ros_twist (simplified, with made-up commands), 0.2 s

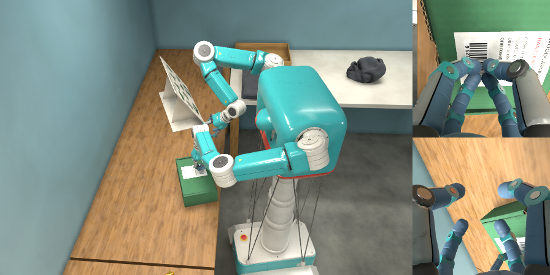R 343 -210 1008, 56 -34 -76, -2 90 -43, 49, tips 0 -31 123, 32 0 124, 0 31 123, -31 0 124. L 410 -46 918, 6 1 -100, 64 77 4, 7, tips 0 11 123, 9 0 123, 0 -10 123, -10 0 123. Base. Camera 462 1056 2102, -6 -74 -67, -99 11 -4

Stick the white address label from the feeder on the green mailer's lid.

right_twist: {linear: {x: 0.000, y: 0.000, z: 0.000}, angular: {x: 0.00, y: 0.00, z: 0.00}}
right_gripper: {position: 0.050}
right_thumb: {thumb_x: 0.000, thumb_y: 0.000, thumb_z: 0.000}
right_index: {index_x: 0.000, index_y: 0.000, index_z: 0.000}
right_middle: {middle_x: 0.000, middle_y: 0.000, middle_z: 0.000}
right_ring: {ring_x: 0.000, ring_y: 0.000, ring_z: 0.000}
left_twist: {linear: {x: 0.015, y: 0.000, z: 0.004}, angular: {x: -0.01, y: 0.07, z: 0.00}}
left_gripper: {position: 0.000}
left_thumb: {thumb_x: 0.000, thumb_y: -0.017, thumb_z: -0.001}
left_index: {index_x: -0.009, index_y: 0.000, index_z: 0.000}
left_middle: {middle_x: 0.000, middle_y: 0.012, middle_z: -0.003}
left_ring: {ring_x: 0.013, ring_y: 0.000, ring_z: 0.000}
cmd_vel: {linear: {x: 0.000, y: 0.000}, angular: {z: 0.00}}
